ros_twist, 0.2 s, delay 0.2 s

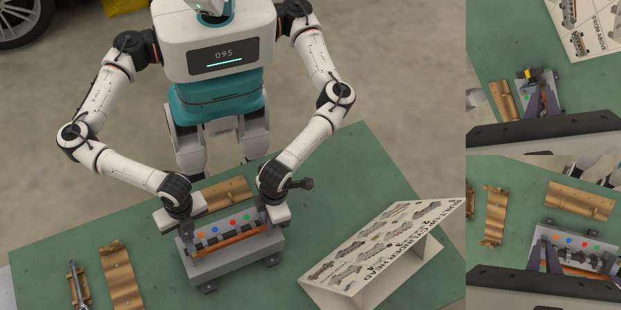R 523 -214 166, 1 -1 -100, -24 97 -1, 12. L 550 16 168, 0 0 -100, 100 5 0, 12. Base. Camera 1039 -197 1342, -52 12 -84, 26 96 -2

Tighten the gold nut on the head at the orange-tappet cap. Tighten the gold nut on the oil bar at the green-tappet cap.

right_twist: {linear: {x: 0.000, y: 0.000, z: 0.000}, angular: {x: 0.04, y: -0.02, z: -2.18}}
right_gripper: {position: 0.000}
left_twist: {linear: {x: 0.000, y: 0.000, z: 0.000}, angular: {x: 0.00, y: 0.00, z: -2.19}}
left_gripper: {position: 0.000}
cmd_vel: {linear: {x: 0.000, y: 0.000}, angular: {z: 0.00}}
